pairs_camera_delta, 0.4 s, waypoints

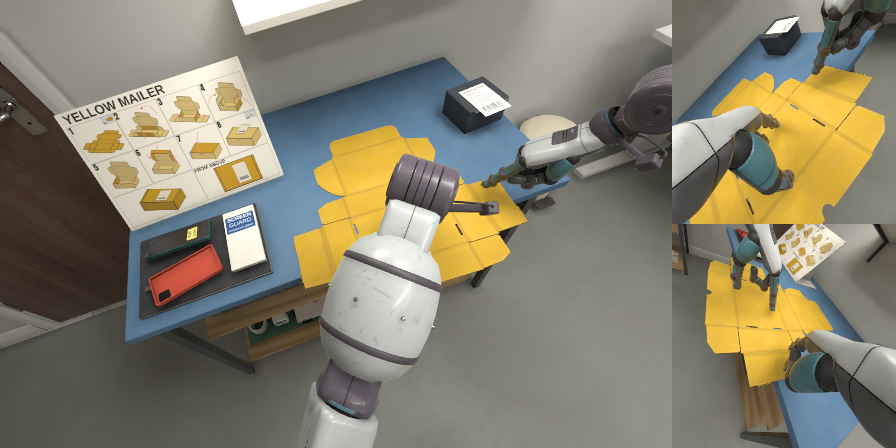R 430 -74 701, 21 56 80, -88 -24 40, 0, tips 36 102 107, 33 152 143, 8 54 93. L 173 31 679, 10 72 69, -10 69 -71, 44, tips 21 -39 153, 33 -152 143, 8 -54 93. Base. Camera 1426, -12 -54 -83

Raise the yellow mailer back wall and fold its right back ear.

R: position x=+0 y=+0 z=+0 thumb thumb_x=+0 thumb_y=+0 thumb_z=+1 index index_x=+0 index_y=+1 index_z=+0 middle middle_x=+0 middle_y=+0 middle_z=+1 | L: position x=+0 y=+2 z=+4 grip=-1 thumb thumb_x=+0 thumb_y=+0 thumb_z=+0 index index_x=+0 index_y=-1 index_z=-1 middle middle_x=+0 middle_y=+0 middle_z=+0 | base forward=+0 left=+0 turn_left=+0.0
